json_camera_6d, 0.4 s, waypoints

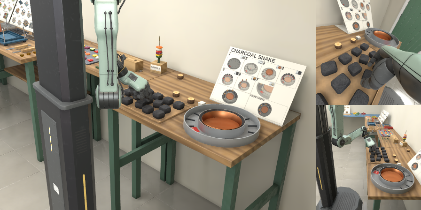R -81 -39 1897, 13 72 68, 90 21 -38, 33, tips 19 20 148, 20 92 150, 8 53 89, -13 48 80. Base. Camera 836, 3 -90 -43
{"arm": {"position": [-0.081, -0.039, 1.897], "rotation": [0.417, -0.662, 0.623, 0.900, 0.206, -0.384], "gripper": 0.033, "thumb": [0.019, 0.020, 0.148], "index": [0.020, 0.092, 0.150], "middle": [0.008, 0.053, 0.089], "ring": [-0.013, 0.048, 0.080]}, "base": [0.000, 0.000, 0.000]}

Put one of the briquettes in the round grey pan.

{"arm": {"position": [-0.081, -0.021, 1.906], "rotation": [0.416, -0.663, 0.622, 0.901, 0.206, -0.383], "gripper": 0.034, "thumb": [0.020, 0.019, 0.148], "index": [0.019, 0.092, 0.150], "middle": [0.008, 0.053, 0.089], "ring": [-0.014, 0.048, 0.080]}, "base": [0.000, 0.000, 0.000]}
